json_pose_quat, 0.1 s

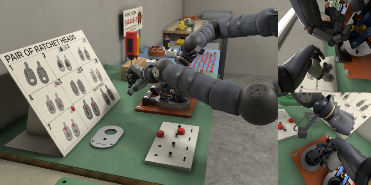R 508 -147 31, -3 26 -96, 99 14 0, 6, tips 17 32 106, 18 63 108, 6 43 74, -10 40 66, -21 39 59. L 663 -171 60, 68 -25 -69, 10 96 -26, 5, tips 18 -33 106, 18 -62 108, 7 -44 74, -10 -40 66, -22 -39 59. Base. Camera 681 778 422, -6 -93 -37, -100 6 0
{"right": {"position": [0.508, -0.147, 0.031], "rotation": [0.100, -0.650, -0.749, -0.089], "gripper": 0.006, "thumb": [0.017, 0.032, 0.106], "index": [0.018, 0.063, 0.108], "middle": [0.006, 0.043, 0.074], "ring": [-0.010, 0.040, 0.066], "little": [-0.021, 0.039, 0.059]}, "left": {"position": [0.663, -0.171, 0.060], "rotation": [0.370, -0.003, 0.919, -0.138], "gripper": 0.005, "thumb": [0.018, -0.033, 0.106], "index": [0.018, -0.062, 0.108], "middle": [0.007, -0.044, 0.074], "ring": [-0.010, -0.040, 0.066], "little": [-0.022, -0.039, 0.059]}, "base": [0.000, 0.000, 0.000]}

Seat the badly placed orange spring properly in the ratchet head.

{"right": {"position": [0.507, -0.147, 0.030], "rotation": [0.107, -0.651, -0.747, -0.077], "index": [0.017, 0.062, 0.108], "middle": [0.006, 0.044, 0.074], "little": [-0.022, 0.039, 0.059]}, "left": {"thumb": [0.018, -0.032, 0.107]}}
